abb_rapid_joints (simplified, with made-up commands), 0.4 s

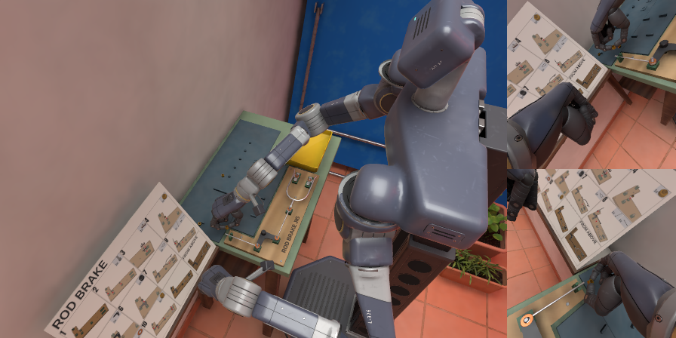R joints 4 48 -82 82 23 -59 51, 444 150 48, -3 12 -99, 83 55 4, 0, tips 17 35 106, 19 56 108, 6 44 66, -9 40 58, -21 40 53. L joints -66 -50 76 111 66 -60 -29, 362 338 66, -1 0 -100, -90 43 1, 0, tips 21 -44 80, 18 -47 124, 6 -44 74, -10 -40 66, -22 -39 60. Torso joints 658. Base. Camera 138 635 1005, 26 -59 -76, -92 -39 0
T_ROB_R: MoveAbsJ [3.7,48.0,-81.7,82.3,23.1,-58.6,50.5], v10, fine, tool0;
T_ROB_R: g_MoveTo 0.0;
T_ROB_R: Set_thumb [17.4,34.9,105.7];
T_ROB_R: Set_index [18.8,55.5,107.9];
T_ROB_R: Set_middle [6.5,43.9,66.1];
T_ROB_R: Set_ring [-9.4,40.2,58.5];
T_ROB_R: Set_little [-21.0,39.9,52.7];
T_ROB_L: MoveAbsJ [-65.7,-50.3,76.3,110.8,65.6,-60.3,-29.5], v10, fine, tool0;
T_ROB_L: g_MoveTo 0.0;
T_ROB_L: Set_thumb [21.0,-44.3,80.2];
T_ROB_L: Set_index [17.7,-47.0,124.3];
T_ROB_L: Set_middle [5.8,-43.6,74.3];
T_ROB_L: Set_ring [-9.9,-40.2,66.2];
T_ROB_L: Set_little [-22.2,-38.5,59.7];
Set_torso [658.0];
Set_base [0.0,0.0,0.0];

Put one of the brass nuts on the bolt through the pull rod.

T_ROB_R: MoveAbsJ [2.9,39.5,-86.6,95.0,9.1,-70.7,63.9], v300, fine, tool0;
T_ROB_R: Set_thumb [17.8,38.5,104.1];
T_ROB_R: Set_index [19.6,51.0,105.6];
T_ROB_R: Set_middle [6.5,44.9,62.6];
T_ROB_R: Set_ring [-10.4,41.2,57.6];
T_ROB_R: Set_little [-21.3,41.6,50.9];
T_ROB_L: MoveAbsJ [-65.9,-50.3,76.3,110.6,65.6,-60.3,-29.4], v10, fine, tool0;
T_ROB_L: Set_thumb [20.9,-44.1,80.4];
T_ROB_L: Set_index [17.6,-47.6,124.8];
T_ROB_L: Set_middle [5.8,-43.5,74.2];
T_ROB_L: Set_little [-21.9,-38.5,59.9];
